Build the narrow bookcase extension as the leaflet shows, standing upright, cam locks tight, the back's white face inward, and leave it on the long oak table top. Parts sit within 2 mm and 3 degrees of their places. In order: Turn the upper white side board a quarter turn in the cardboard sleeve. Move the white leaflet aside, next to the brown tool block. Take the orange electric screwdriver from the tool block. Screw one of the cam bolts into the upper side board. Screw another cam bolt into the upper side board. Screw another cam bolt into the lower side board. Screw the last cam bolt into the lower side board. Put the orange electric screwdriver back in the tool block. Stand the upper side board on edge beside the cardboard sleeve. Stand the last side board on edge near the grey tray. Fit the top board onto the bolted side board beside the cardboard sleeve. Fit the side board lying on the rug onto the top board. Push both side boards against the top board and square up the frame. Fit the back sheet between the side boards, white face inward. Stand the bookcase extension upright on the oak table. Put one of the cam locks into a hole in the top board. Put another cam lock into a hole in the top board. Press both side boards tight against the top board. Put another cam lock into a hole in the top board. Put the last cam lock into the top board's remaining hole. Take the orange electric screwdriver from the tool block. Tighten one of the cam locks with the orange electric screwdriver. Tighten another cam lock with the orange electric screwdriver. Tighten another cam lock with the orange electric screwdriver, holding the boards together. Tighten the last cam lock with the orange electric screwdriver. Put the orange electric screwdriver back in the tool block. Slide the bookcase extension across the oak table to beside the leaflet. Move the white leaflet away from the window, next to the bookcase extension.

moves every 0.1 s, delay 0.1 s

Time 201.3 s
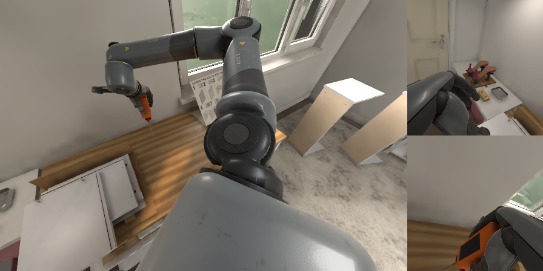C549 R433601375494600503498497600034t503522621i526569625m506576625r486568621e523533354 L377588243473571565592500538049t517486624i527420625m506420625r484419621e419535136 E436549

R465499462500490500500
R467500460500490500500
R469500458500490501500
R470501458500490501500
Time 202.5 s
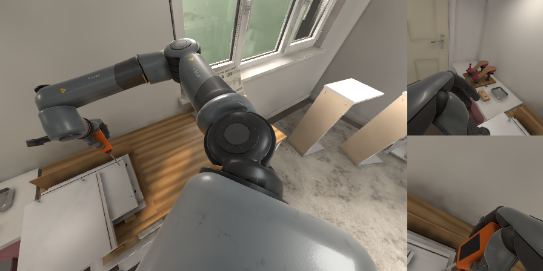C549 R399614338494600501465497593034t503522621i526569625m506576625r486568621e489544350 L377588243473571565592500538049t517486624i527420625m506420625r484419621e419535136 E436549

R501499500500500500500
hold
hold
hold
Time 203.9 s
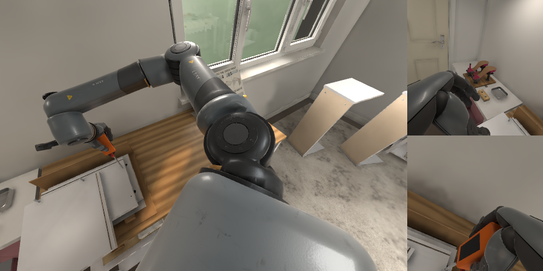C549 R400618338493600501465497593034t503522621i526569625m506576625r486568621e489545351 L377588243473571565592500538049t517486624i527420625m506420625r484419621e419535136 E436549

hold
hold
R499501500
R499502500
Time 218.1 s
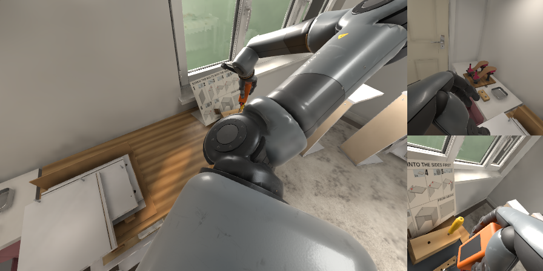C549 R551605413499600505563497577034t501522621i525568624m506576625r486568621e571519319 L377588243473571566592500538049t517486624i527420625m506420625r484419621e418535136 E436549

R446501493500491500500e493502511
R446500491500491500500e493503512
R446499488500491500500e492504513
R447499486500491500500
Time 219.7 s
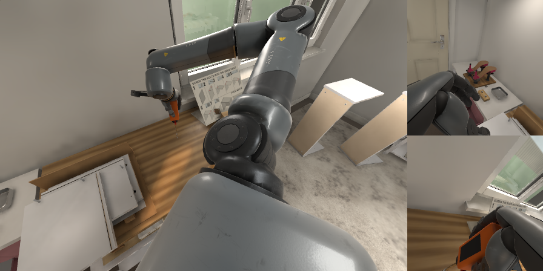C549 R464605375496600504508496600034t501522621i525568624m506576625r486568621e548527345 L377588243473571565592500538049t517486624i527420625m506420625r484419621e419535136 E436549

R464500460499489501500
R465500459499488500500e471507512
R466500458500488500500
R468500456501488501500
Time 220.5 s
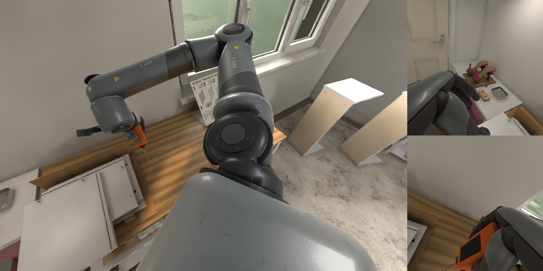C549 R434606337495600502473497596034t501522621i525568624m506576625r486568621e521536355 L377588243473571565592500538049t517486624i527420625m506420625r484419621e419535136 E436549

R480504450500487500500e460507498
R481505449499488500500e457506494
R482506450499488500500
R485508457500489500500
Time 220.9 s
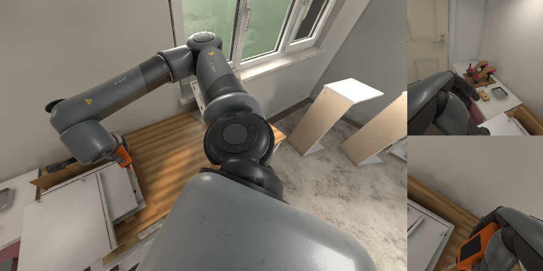C549 R425609315495600501455497589034t501522621i525568624m506576625r486568621e502541354 L377588243473571565592500538049t517486624i527420625m506420625r484419621e419535136 E436549

R488509465500491501500
R493512480500495501500
R498514493t511532491r501498500
R501510499
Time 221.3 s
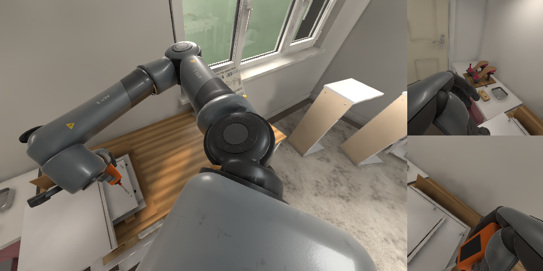C549 R421613303495600501446496584034t501522621i525568624m506576625r486568621e489545351 L377588243473571566592500538049t517486624i527420625m506420625r484419621e419535136 E436549

hold
hold
R500500500
hold
R501503500
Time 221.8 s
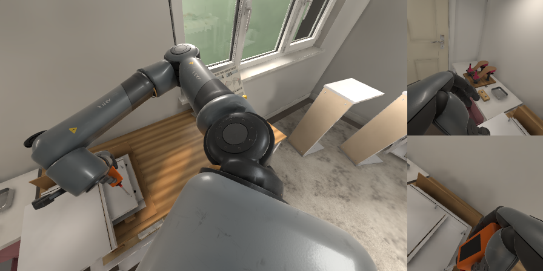C549 R421615303494600500446497584034t501522621i525568624m506576625r486568622e489546351 L377588243473571565592500538049t517486624i527420625m506420625r484419621e419535136 E436549

R501506500
R502507499
R501506499
R501506499
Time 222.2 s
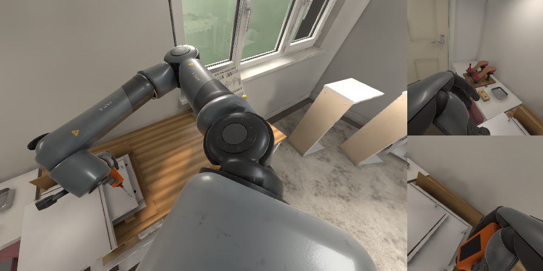C549 R421617303494600500446497584034t501522621i525568624m506576625r486568622e488547350 L377588243473571565592500538049t517486624i527420625m506420625r484419621e419535136 E436549

R500505500
hold
hold
hold
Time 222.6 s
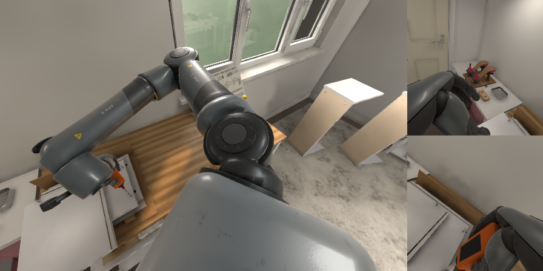C549 R421619303494600500446497584034t501522621i525568624m506576625r486568622e488548350 L377588243473571565592500538049t517486624i527420625m506420625r484419621e419535136 E436549

hold
hold
R501499499
hold
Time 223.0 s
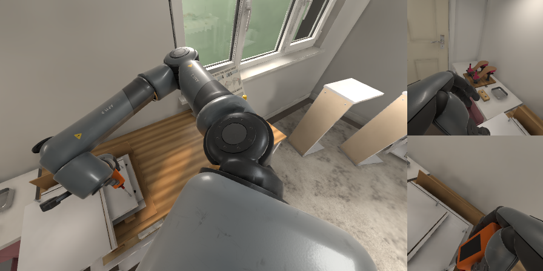C549 R421619303494600500446497584034t501522621i525568624m506576625r486568622e488548350 L377588243473571565592500538049t517486624i527420625m506420625r484419621e419535136 E436549

hold
hold
R500501500
R500502500
hold
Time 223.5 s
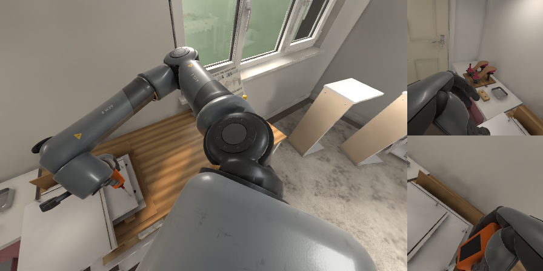C549 R421619303494600500446497584034t501522621i525568624m506576625r486568622e488548350 L377588243473571565592500538049t517486624i527420625m506420625r484419621e419535136 E436549

hold
hold
R500502500
hold
R501503500
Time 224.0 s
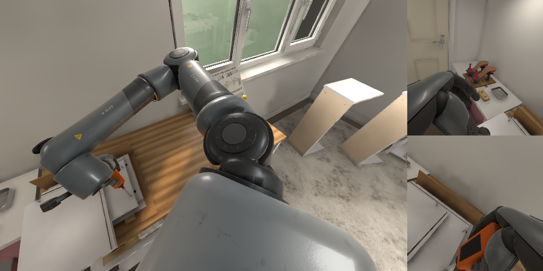C549 R421619303494600501446496584034t501522621i525568624m506576625r486568622e488548350 L377588243473571566592500538049t517486624i527420625m506420625r484419621e419535136 E436549

hold
hold
R500503500
hold
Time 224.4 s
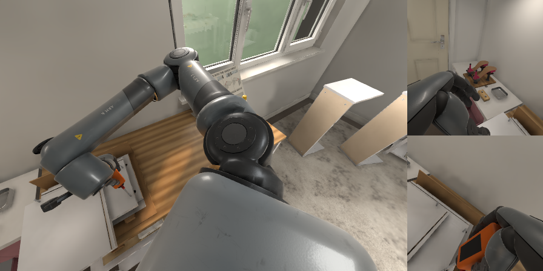C549 R421619303494600501446496584034t501522621i525568624m506576625r486568622e488548351 L377588243473571566592500538049t517486624i527420625m506420625r484419621e418535136 E436549

hold
hold
hold
hold
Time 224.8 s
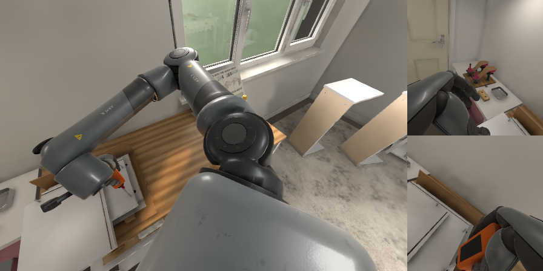C549 R421619303494600501446496584034t500522621i525568624m506576625r486568622e488548351 L377588243473571566592500538049t517486624i527420625m506420625r484419621e418535136 E436549

R500504500
R500506500
R501508500
R501510500
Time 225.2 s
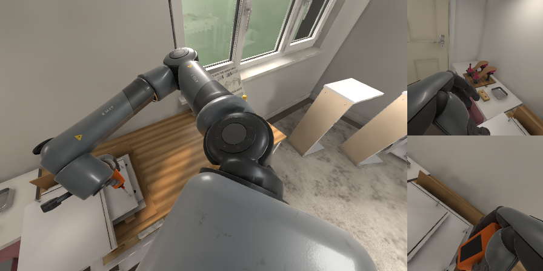C549 R421619303494600501446496584033t500522621i525568624m506576625r486568622e488549351 L377588243473571566592500538049t517486624i527420625m506420625r484419621e418535136 E436549

R501511500
R500511501499500499500t513532491i499484495m500486495r501497499
R500511501t520534491i499483495m500487497r500498499
hold
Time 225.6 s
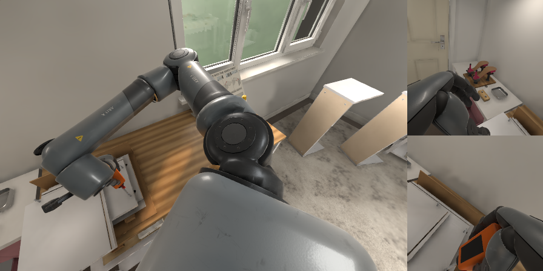C549 R421620303494600501445496584033t499522620i525567624m506576624r486568621e487549351 L377588243473571566592500538049t517486624i527420625m506420625r484419621e418535136 E436549

R501512501
hold
hold
hold
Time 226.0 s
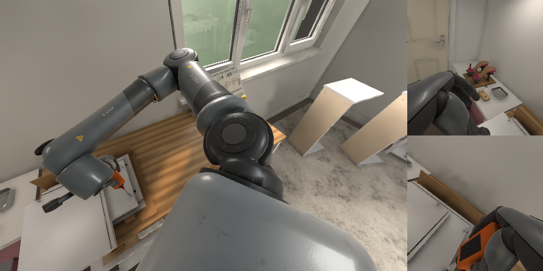C549 R421620303494600501445496583034t503522621i525568624m506576624r486567621e487549351 L377588243473571566592500538049t517486624i527420625m506420625r484419621e418535136 E436549

R500511501
R500511501
R501512501
hold
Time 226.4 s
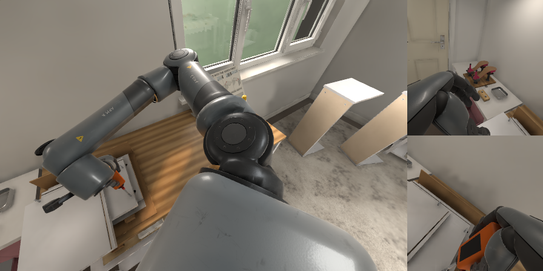C549 R421621303494600501445496583034t503522621i525568624m506576624r486567621e487549351 L377588243473571566592500538049t517486624i527420625m506420625r484419621e418535136 E436549

hold
hold
R500512501
hold
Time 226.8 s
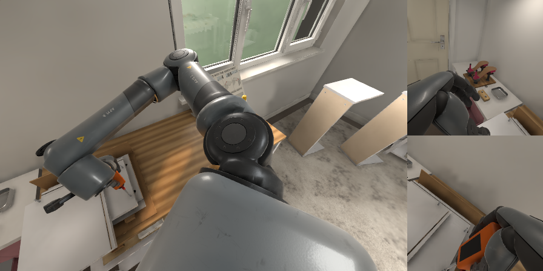C549 R421621303494600501445496583034t503522621i525568624m506576624r486567621e487549351 L377588243473571566592500538049t517486624i527420625m506420625r484419621e418535136 E436549

hold
hold
R500512502
hold
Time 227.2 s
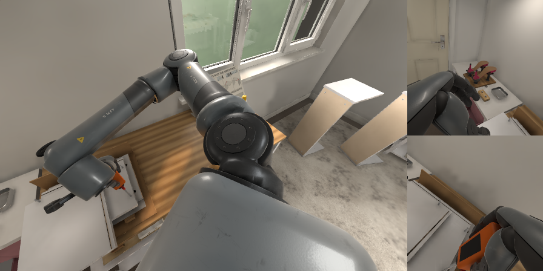C549 R421621303494600501445496583034t502522621i525568624m506576624r486567621e487550351 L377588243473571566592500538049t517486624i527420625m506420625r484419621e418535136 E436549

R501512501
hold
hold
R501512502
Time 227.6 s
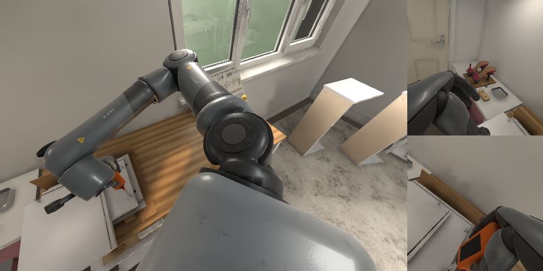C549 R421622303494600501445496583034t502522621i525568624m506576624r486567621e487550351 L377588243473571566592500538049t517486624i527420625m506420625r484419621e418535136 E436549

hold
hold
hold
R501511502
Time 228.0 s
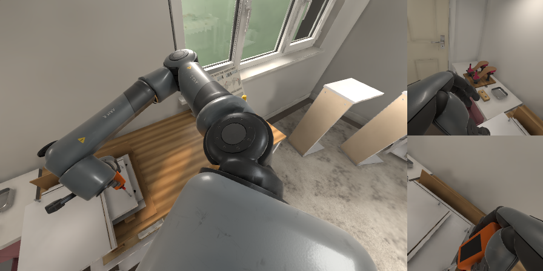C549 R421622303494600501444496583034t502522621i525568624m506576624r486567621e487550351 L377588243473571566592500538049t517486624i527420625m506420625r484419621e418535136 E436549

R501503502
R501494502
R500483502
R501476505500503500500t511535489i498479493r500501500
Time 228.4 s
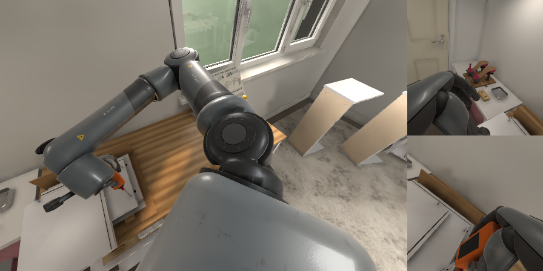C549 R422619303495600500445497583035t508521622i526570625m506575625r486566621e489549350 L377588243473571565592500538049t517486624i527420625m506420625r484419621e419535136 E436549

R505480518500507501500t507535489r500500501
R509488533500512501500
R512494544500516501500
R512496548500517501500t507534489r500500499
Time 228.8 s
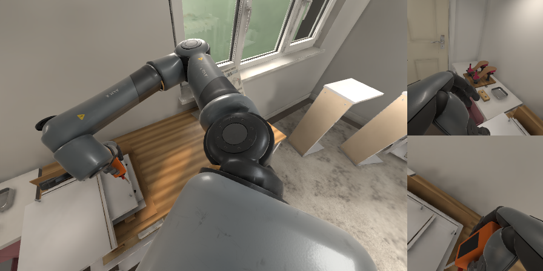C549 R424612313494600501457497590035t507521622i526571625m506576625r486567622e495544353 L377588243473571566592500538049t517486624i527420625m506420625r484419621e419535136 E436549

R512497549500517501500
R513496548500517501500
R515496547500517501500t507534489
R518497547500517500500
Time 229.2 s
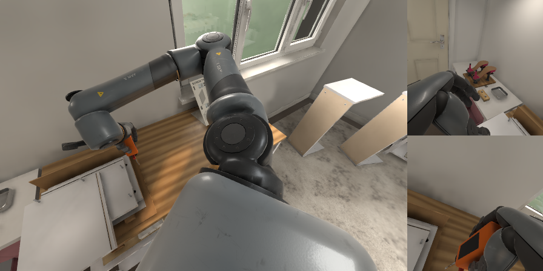C549 R430610334492600502481497598035t506522622i526570625m506576625r486567621e509541355 L377588243473571566592500538049t517486624i527420625m506420625r484419621e419535136 E436549

R521499547500517500500
R522499546501516500500
R524500546501516500500
R525500544500516500500t508533490i499480494r500498500
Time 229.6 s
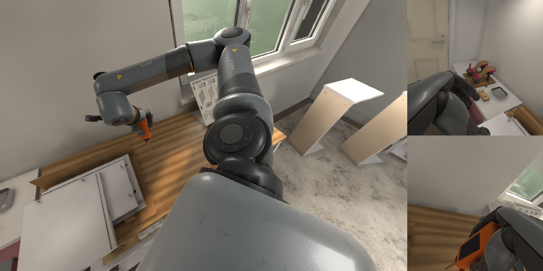C549 R439609355493600504506496600034t504522622i526570625m506576625r486568621e520538355 L377588243473571566592500538049t517486624i527420625m506420625r484419621e419535135 E436549

R527500543500516500500
R529500542500516500500
R530500542500515500500
R531500540501515500500
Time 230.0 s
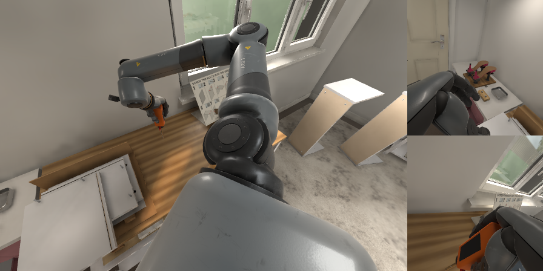C549 R451610374494600505530497595034t502522621i526569625m506576625r486568621e530536353 L377588243473571566592500538049t517486624i527420625m506420625r484419621e419535136 E436549

R534500538501515499500
R535500537500515499500
R537500536500515500500
R538500534500514500500
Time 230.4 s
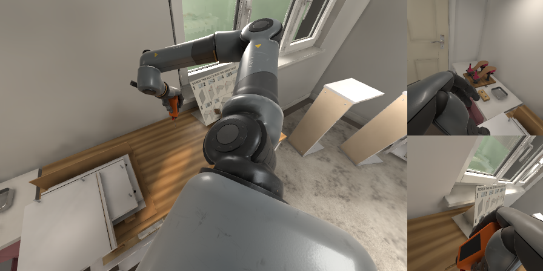C549 R466610392496600507551496586034t502522621i526569625m506576625r486568621e537534351 L377588243473571566592500538049t517486624i527420625m506420625r484419621e419535136 E436549

R539500533500514500500
R539500532500514500500
R541500531500514500500
R542500530500514500500
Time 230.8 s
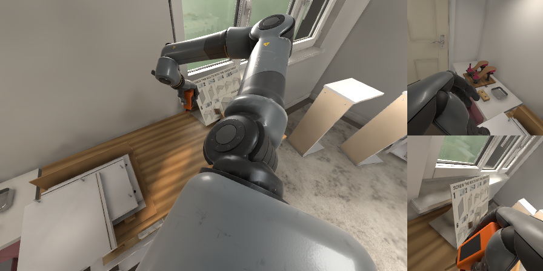C549 R484610406497600507568497573034t502522621i526569625m506576625r486568621e543532349 L377588243473571565592500538049t517486624i527420625m506420625r484419621e419535136 E436549

R544500528501514499500
R545499526501514499500
R547499523500513500500
R549500521500513500500
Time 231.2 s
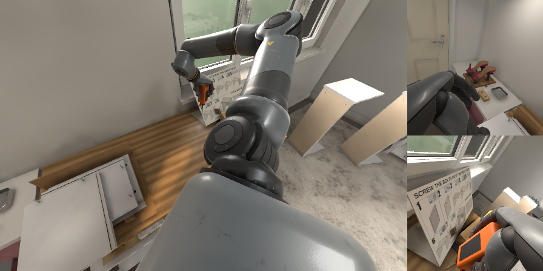C549 R504609418499600508582496557034t502522621i526569625m506576625r486568621e546530347 L377588243473571565592500538049t517486624i527420625m506420625r484419621e419535136 E436549

R549500519500512500500
R549499517500512500500
R549499517500512500500
R548501518500512499500
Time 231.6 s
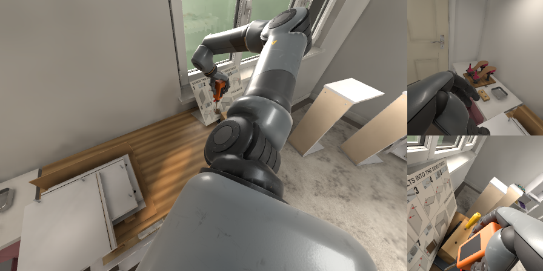C549 R525609427500600508591497541034t502522621i526569625m506576625r486568621e549529345 L377588243473571565592500538049t517486624i527420625m506420625r484419621e419535136 E436549

R546504519500513500500
R543509519500512500500
R532517518500510500500
R519524514500507499500
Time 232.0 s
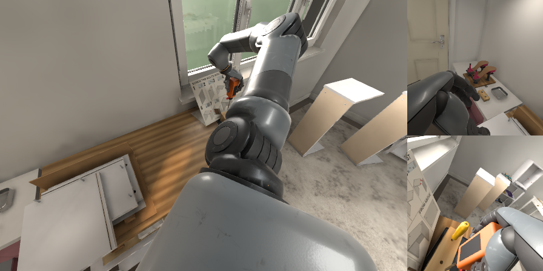C549 R545612435501600508597497524034t502522621i526569625m506576625r486568621e547531346 L377588243473571566592500538049t517486624i527420625m506420625r484419621e419535136 E436549

R508524508
R501518502501501500500
R500508499
R500502498
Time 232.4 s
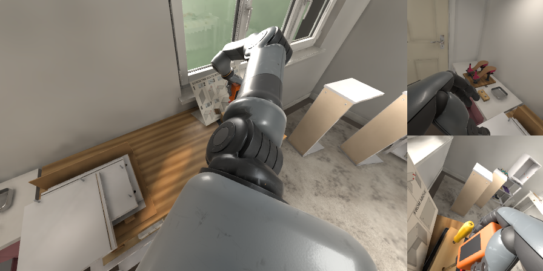C549 R548621438502600508598497519034t502522621i526569625m506576625r486568621e543538350 L377588243473571565592500538049t517486624i527420625m506420625r484419621e419535135 E436549

hold
hold
R502501501
R504502501
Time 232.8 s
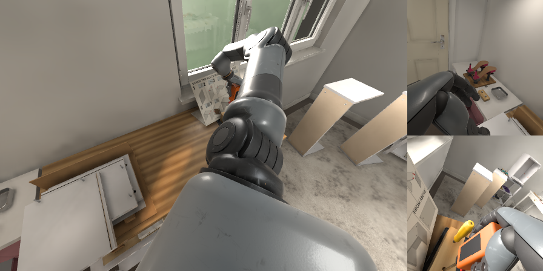C549 R548621438502600509598497519034t502522621i526569625m506576625r486568621e543538350 L377588243473571565592500538049t517486624i527420625m506420625r484419621e419535136 E436549

R503506500
R501511500
R500518500
R499523499
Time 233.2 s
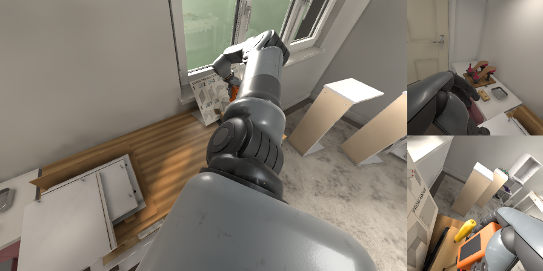C549 R549625439502600509598496519034t502522621i526569625m506576625r486568621e542540351 L377588243473571565592500538049t517486624i527420625m506420625r484419621e418535136 E436549

R500526499
R498536499t518533490r500498500
R500529503499500500500
R498528499t513526494i499485496m500490498r500499500
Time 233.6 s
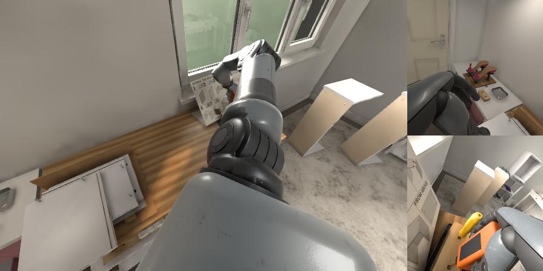C549 R550634439502600509598496519035t505522622i526570625m506576625r486567621e540546353 L377588243473571566592500538049t517486624i527420625m506420625r484419621e419535136 E436549

R500515500t499510498i499493498m500497499r500501500
R500503499t493500499i500498500m500501500r500502500
Ri500499499m500502500r500503500
Rt496499499i500501500m500502500r500503500
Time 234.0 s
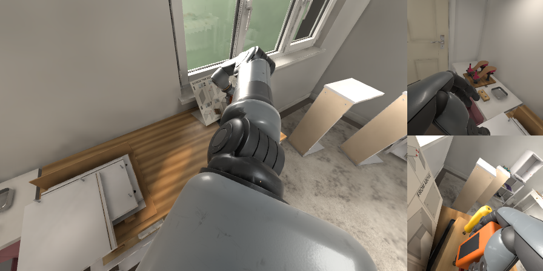C549 R549639439502600508598496519038t504520622i526571625m506577625r486568621e538550354 L377588243473571565592500538049t517486624i527420625m506420625r484419621e419535136 E436549

Rt498499499i500502500m500503500r500503500
Rt501494500i501506500m500506500r499507500
Rt507488501i501513500m500510500r499512500
Rt513486502i501514500m500511500r499513500
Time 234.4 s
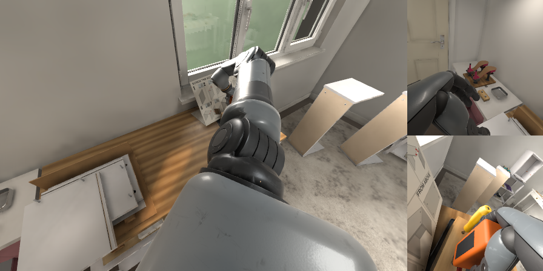C549 R549640438502600508598496519045t502517621i526575625m506582625r485574621e538550353 L377588243473571565592500538049t517486624i527420625m506420625r484419621e419535135 E436549

Rt512492502i501509500m500506500r499511500
Rm500501500
Rt504501501m500497500
Rt502501500m500496499
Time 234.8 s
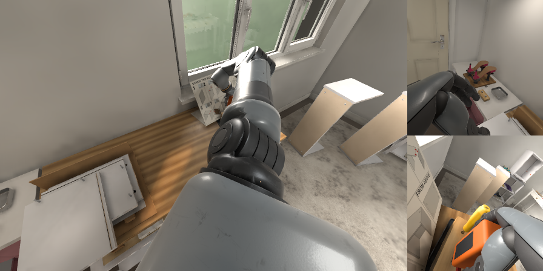C549 R549639438502600508598497519065t515506623i527586625m506590625r484586621e538550354 L377588243473571566592500538049t517486624i527420625m506420625r484419621e419535136 E436549

hold
hold
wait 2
R500502500
hold
